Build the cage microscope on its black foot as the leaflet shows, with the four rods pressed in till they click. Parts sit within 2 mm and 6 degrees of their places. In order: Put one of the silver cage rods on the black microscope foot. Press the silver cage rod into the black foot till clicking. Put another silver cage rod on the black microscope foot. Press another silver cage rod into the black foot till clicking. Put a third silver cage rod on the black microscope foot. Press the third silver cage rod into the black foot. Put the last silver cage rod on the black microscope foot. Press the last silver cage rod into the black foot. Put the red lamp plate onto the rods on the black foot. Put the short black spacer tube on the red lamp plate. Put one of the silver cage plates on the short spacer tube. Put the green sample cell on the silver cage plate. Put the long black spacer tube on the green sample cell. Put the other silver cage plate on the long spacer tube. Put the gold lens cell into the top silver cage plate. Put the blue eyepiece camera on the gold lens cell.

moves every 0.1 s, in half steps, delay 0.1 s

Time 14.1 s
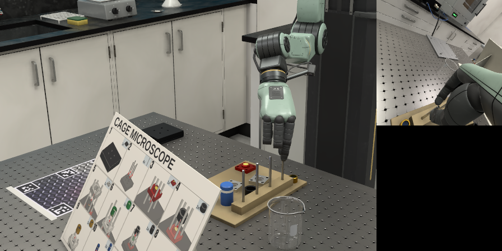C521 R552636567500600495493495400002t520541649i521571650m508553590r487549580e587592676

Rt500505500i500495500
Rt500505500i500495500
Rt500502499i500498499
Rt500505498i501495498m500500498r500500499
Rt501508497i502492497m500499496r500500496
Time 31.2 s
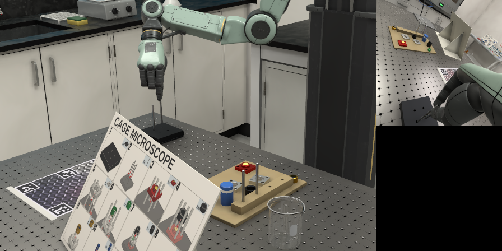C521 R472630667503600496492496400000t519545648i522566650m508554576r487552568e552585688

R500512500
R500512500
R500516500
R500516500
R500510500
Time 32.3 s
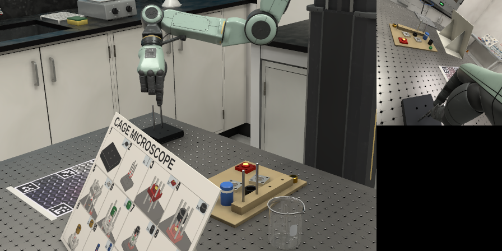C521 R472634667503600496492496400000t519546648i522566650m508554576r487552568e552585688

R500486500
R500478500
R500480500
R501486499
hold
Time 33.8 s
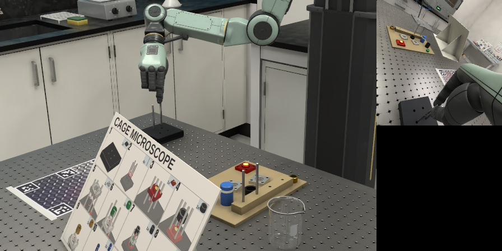C521 R472633667500600490492490401000t519545648i522565650m508554576r487552568e554586689

R500516500
hold
hold
hold
R500510500t501504499i501496499
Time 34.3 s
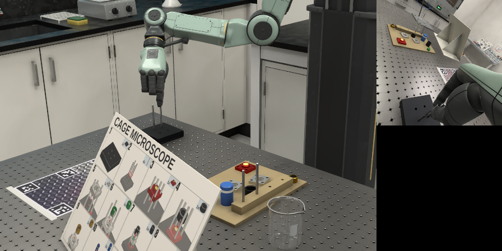C521 R472635667500600490492490401000t519545648i522565650m508554576r487552568e554586689

R500516500t500499500i500499500
R500512500i500501500
Rt500499500
Rt500499500i500501500
R501498499i500502500
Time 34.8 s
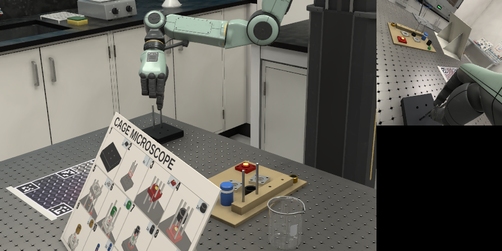C521 R472637667500600490492490401000t519543649i522566651m508554576r487552568e554586689

R501490499t500496500i499505500
R500480500i499504500
R500470497504500501500t500498500i499504500m500498504r500498505
R500466492508500500500m500499504r500499506
R499480484517500497500m500499509r500499506
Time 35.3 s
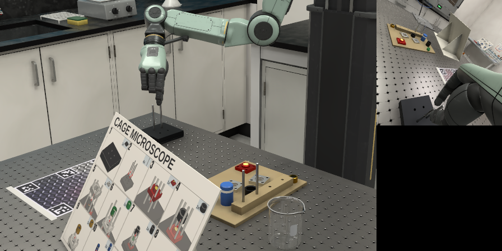C521 R472632667499600492492492401003t519540649i521571650m508553578r487550570e554586689

R500496480523500497500m500500505r500499507
R500506477520500497500
R500510477517500497500m500500503r500499504
R499512487r500499502
R500512497503500500500
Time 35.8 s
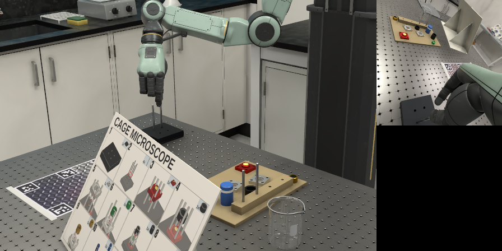C521 R472632662501600510492510401003t519540649i521572651m508552585r487549579e554586685

R503514500m499500503r500500501
R503518500
R501522501t501500501
R501524501m500500501
Rt501499501
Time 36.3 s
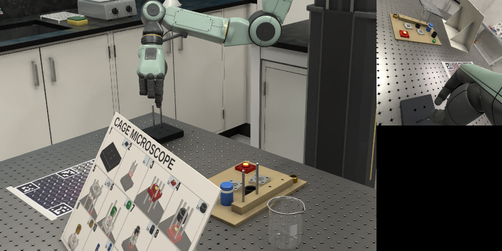C521 R472633662501599511492511401002t519541648i521572651m508552589r487548580e553586684

hold
hold
R501510501t501497501i500501500
R506496497t501496501
R513482479
R525474456t500499500
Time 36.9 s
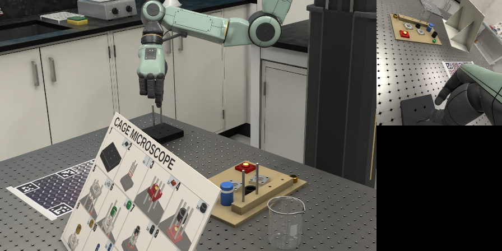C521 R472633662501599511492511401004t520539649i521572650m508552589r487548580e554586684

R539478431496500501500
R549488413t499501500
R551494406494500500500
R549498407
R549500407494500500500
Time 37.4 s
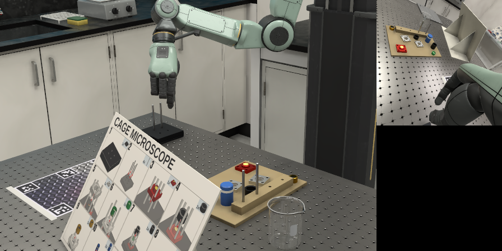C521 R483628642500600508492508401005t520538649i521573650m508552590r487548580e563589679

R552500407494500500500
R552500407494500500500
R551500406494500500500
R551500406494500500500
R549502407494500500500
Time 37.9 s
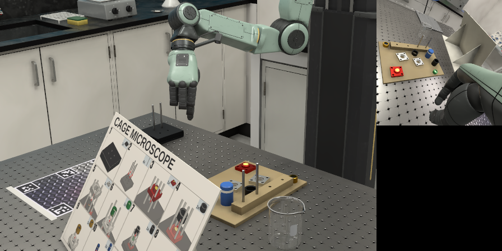C521 R497628616500600505492505400004t519539649i521573650m508552590r487548580e571590675

R549502407494500500500
R551502406494500500500
R551502406494500500500
R551502406493500501500
R551502406493500501500
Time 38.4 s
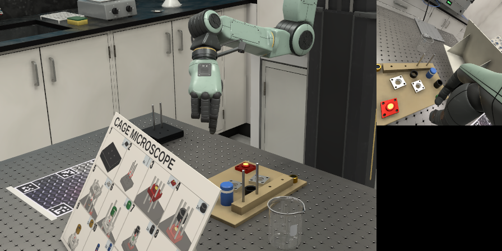C521 R512628590500600502492502400004t519539649i521573650m508552590r487548580e574591671

R549502407494500500500
R549502407494500500500
R549504407494500500500
R548504409494500500500
R545502417494500500500
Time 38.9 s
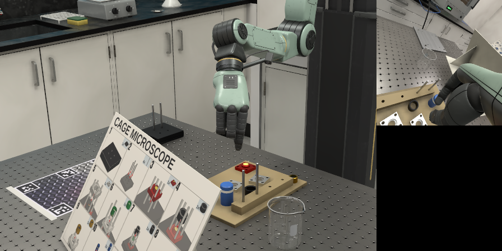C521 R526629564500600499492499400004t519539649i521573650m508552590r487548580e574589662

R532500438494500500500
R520500461
R507500482
R501500496
hold
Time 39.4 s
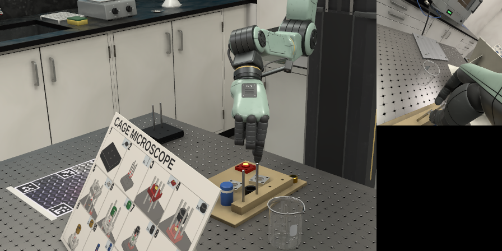C521 R534629549500600496492496400004t519539649i521573650m508552590r487548580e574587655

hold
R499510499
R499522499
R499530501
R499532501499498501500
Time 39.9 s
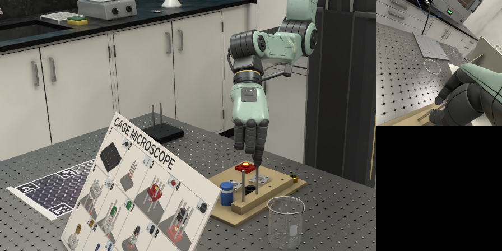C521 R534632549500600496492496400004t519539649i521573650m508552590r487548580e574587656

R500524500
R500510500
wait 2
R500500500
hold
Rt500504500i500497500
Rt500507499i501494500
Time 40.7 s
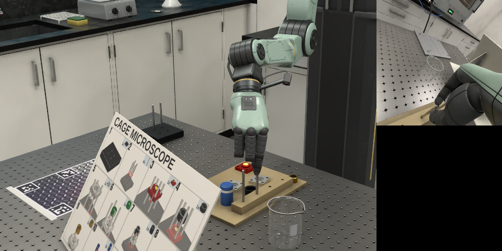C521 R534637549500600495493495400004t519539649i521573650m508552590r487548580e574588656

Rt500507499i501494500
Rt500506500i501494500
Rt500504500i501494500
Rt500502499i500496498
Rt501506497i501492497m500500497r500500497
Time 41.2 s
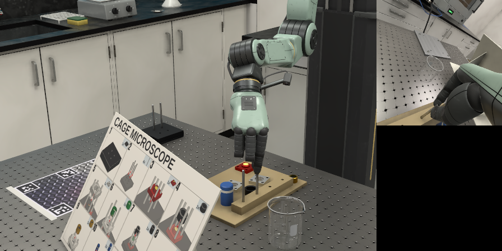C521 R534636549500600495493495400000t519545649i522567651m508552590r487548580e574588656

Rt501508497m500500496r500500496
R500498500t501509497i501492497
R500490500m500500496r500500496
R500480500m500500496
R497470506i501492498r500500497
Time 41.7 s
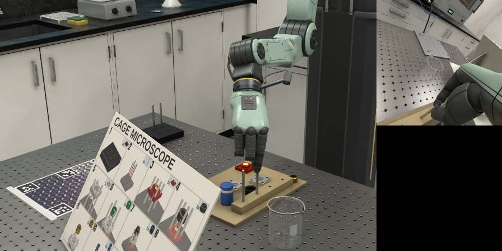C521 R534636549500600495493495400000t519546648i522565650m508552585r487549576e574588656

R491464517t501507498m500500496r500501497
R475472544
R458482572m500500496r500501497
R448490587
R445496593t501508498m500501497r500501497
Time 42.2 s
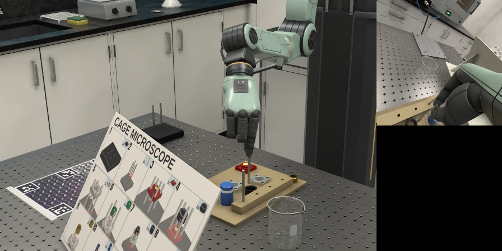C521 R528628558499600495493495400000t519546648i522565651m508553579r487550571e574589661

R447498594
R447498594
R447500594m500501499r500501499
R445500593
R444502594
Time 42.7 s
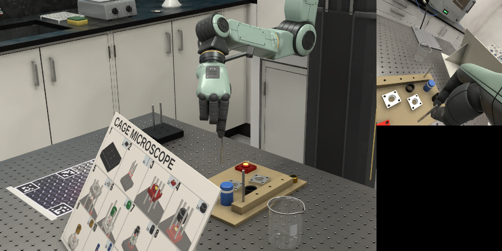C521 R513627584499600494493494400000t519546649i522565651m508554576r487551568e575591671

R444502594
R445502593
R445502593
R444502594
R444502594
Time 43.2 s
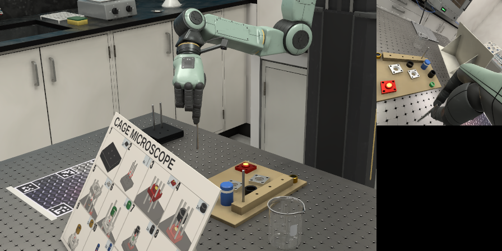C521 R498627610500600494493494400000t519546649i522565651m508554576r487551567e573591676

R444502594
R444502594
R444504594
R445504593
R447502591
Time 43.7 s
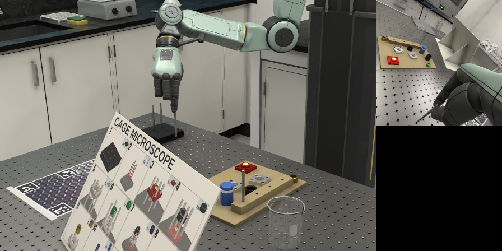C521 R483628636500600494493494400000t519546649i522565651m508554576r487551567e564589680

R449502583
R462502562
R477500539
R490500518
hold
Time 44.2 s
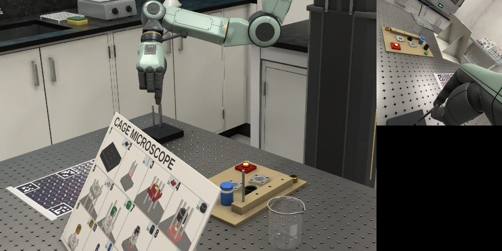C521 R471629656500600494493494400000t519546649i522565651m508554576r487551567e553586685

hold
R500504503494502500500
R501510507490502498500
R501512504493500499500
R501512501
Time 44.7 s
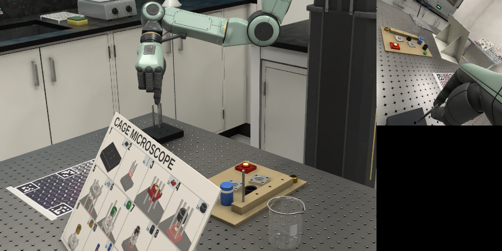C521 R471630657500600490492491401000t519546649i522565651m508554576r487551567e553586686

R500512500
R500514500
R500514500
R500516500
R500510500
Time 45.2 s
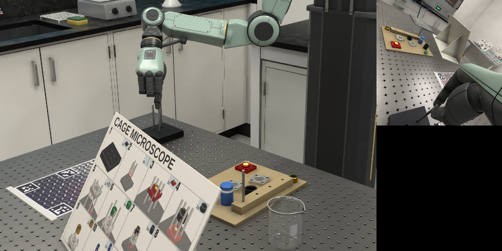C521 R471633657500600490492490401000t519546649i522565651m508554576r487551567e553586686

hold
hold
R500508500t501504499i501496499
R500516500t500499500i500499500
R500512500i500501500
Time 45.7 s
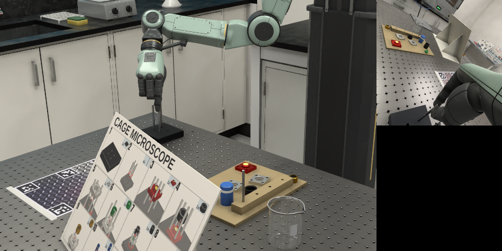C521 R471636657500600490492490401000t519546649i522566651m508554576r487551567e554586686

Rt500499500
Ri500501500
R501498499t500499500i500501500
R500490500t500495500i499506500m500500501r500500501
R500480500i499506499m500501504r500498506
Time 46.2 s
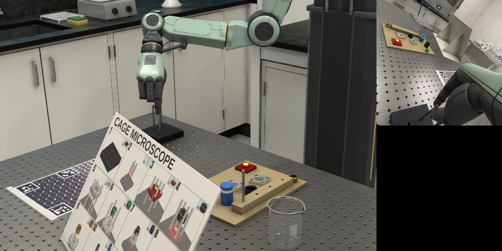C521 R471637656500600490492490401000t519544649i522567651m508554576r487551567e554586686

R499472496503500500500t500497500m500498508
R500470489510500499500t501500500i500502500m500498509r500499506
R500480483518500499500m500498507r500499506
R502496479523500500500m500500503r500499506
R502506476523500500500i500499500m500500503
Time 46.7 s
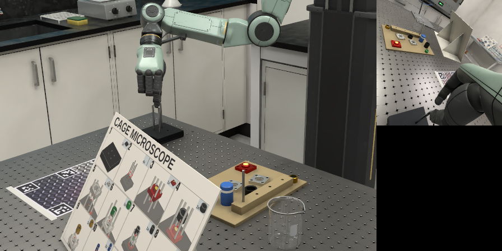C521 R471631655501600498492498400004t520540649i521573650m508552586r487549575e553586684

R502510479517500500500m500500503
R500512489508500500500
R500514497
R500516500
R503520500
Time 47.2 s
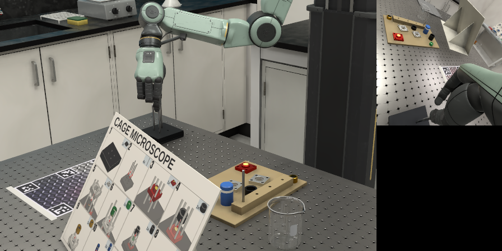C521 R471632651500599511492511401003t520540649i521572650m508552589r487549579e553585681

R503524500
R503524500t499500500
Rt499500500
hold
R501524501
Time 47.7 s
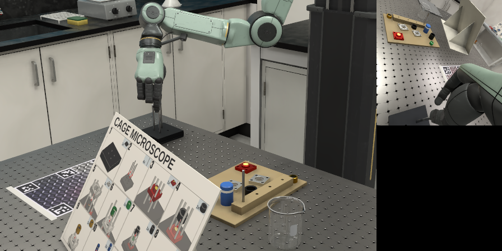C521 R471633651500599512492512401003t520540648i521572650m508552589r487549579e553585681

hold
R501522501t500498501i500501500
R503510500
R503496497t499498501
R509484480t499498500
R520474461t500499500
R535478435494500500500t500501500
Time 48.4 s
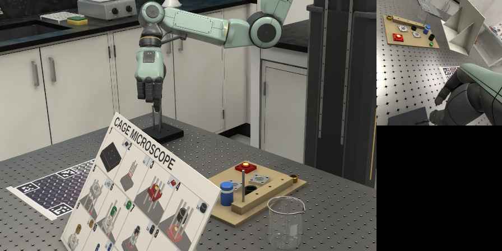C521 R472631649501599511492511401005t519538649i521573650m508552589r487549579e554586680

R542488414
R544496407497500500500
R544496407496500501500
R545498409494500500500
R545498409494500500500
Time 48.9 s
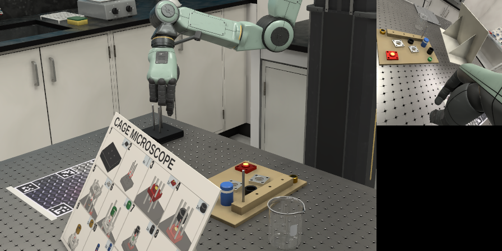C521 R483628627500600508492508401004t519539649i521573650m508552589r487549579e561588675

R545500409494500500500
R544502407494500500500
R544502407494500500500
R544500407494500500500
R545500409494500500500
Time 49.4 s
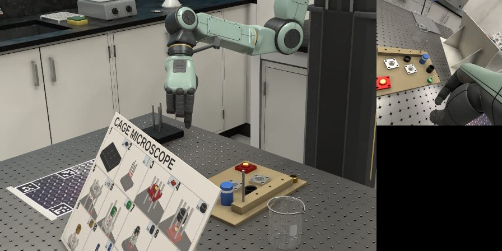C521 R496628601500600505492505400004t519539649i521573650m508552589r487549579e566589670

R545500409494500500500
R544502407494500500500
R544504407493500501500
R544502407493500501500
R542502409494500500500
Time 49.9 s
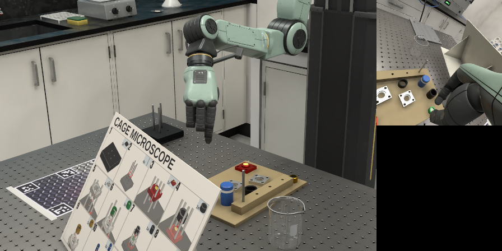C521 R508628575500600501492501400004t519539649i521573650m508552589r487549579e568588662

R544502407494500500500
R542502409
R542502411494500500500
R536502420493500501500
R528502440
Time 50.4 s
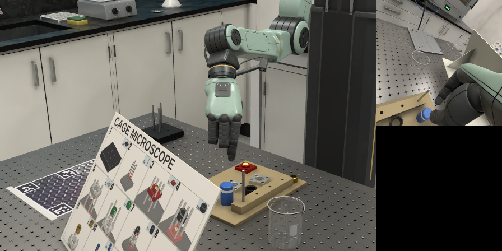C521 R521629550500600498492498400004t519539649i521573650m508552589r487549579e567585651

R516500462
R506500483
R501500496
R500500500
hold
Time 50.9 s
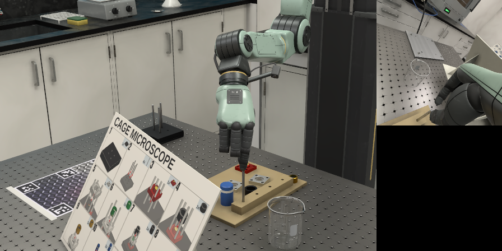C521 R525629540500600496492496400004t519539649i521573650m508552589r487549579e567583646

R499502501
R499510501
R500520500
R500528500
R500532500
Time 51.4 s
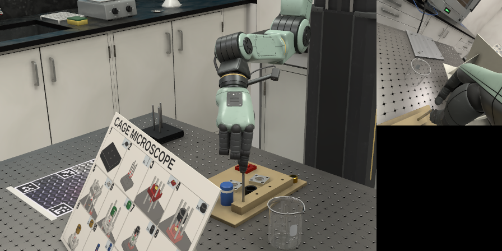C521 R525632540500600496492496400004t519539649i521573650m508552589r487549579e567583646

R500522500
R500510500
hold
hold
R499500501
